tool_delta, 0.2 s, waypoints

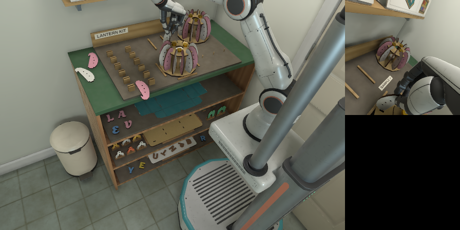R 27 651 1149, 1 100 3, 75 -3 66, 0, tips 21 55 176, 34 75 178, 7 76 178, -15 61 79, -31 59 72. Base. Camera 1699, 5 75 65, 100 -7 0

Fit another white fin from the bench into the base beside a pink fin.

R498500500499500500501t504535485i496483493m500484492r500500500l501500500
